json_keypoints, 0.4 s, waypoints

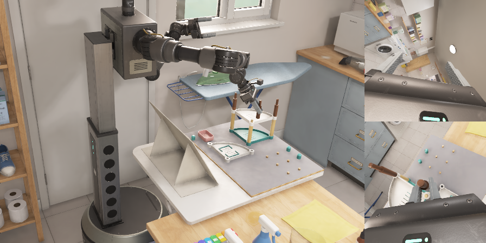R 525 -533 1124, 44 -42 -79, -69 -72 0, 19. L 521 -29 1398, 76 -62 20, -46 -29 84, 110. Base. Camera -622 -1909 2010, 41 77 -48, 89 -44 4
{"right": {"points": [471.8, -481.9, 1219.2, 538.3, -518.9, 1124.5, 511.7, -546.7, 1124.4]}, "left": {"points": [430.0, 45.3, 1373.7, 490.9, -48.0, 1452.5, 550.9, -10.3, 1343.5]}, "base": [0.0, 0.0, 0.000]}

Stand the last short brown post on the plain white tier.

{"right": {"points": [460.1, -453.7, 1204.8, 521.4, -497.3, 1110.7, 507.6, -511.7, 1110.6]}, "left": {"points": [430.4, 45.6, 1373.6, 491.3, -47.7, 1452.3, 551.3, -10.0, 1343.3]}}
